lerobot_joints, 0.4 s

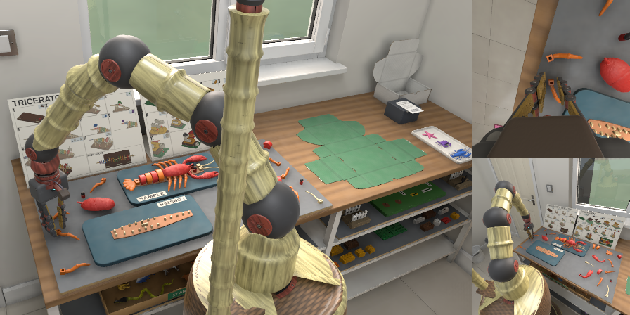R joints -22 37 25 81 0 37 16, 622 244 41, 0 0 -100, 12 -99 0, 26. Torso joints 208. Base. Camera -407 604 1000, 56 -61 -56, -69 -72 9
{"j1.pos": -22.3, "j2.pos": 37.0, "j3.pos": 24.7, "j4.pos": 81.2, "j5.pos": -0.1, "j6.pos": 36.7, "j7.pos": 15.5, "grip.pos": 19, "t1.pos": 207.8, "forward.pos": 0.0, "left.pos": 0.0, "turn_left.pos": 0.0}

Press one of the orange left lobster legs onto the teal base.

{"j1.pos": -22.3, "j2.pos": 37.7, "j3.pos": 24.9, "j4.pos": 80.9, "j5.pos": 0.0, "j6.pos": 36.1, "j7.pos": 15.4, "grip.pos": 19, "t1.pos": 207.8, "forward.pos": 0.2, "left.pos": 0.1, "turn_left.pos": 0.0}
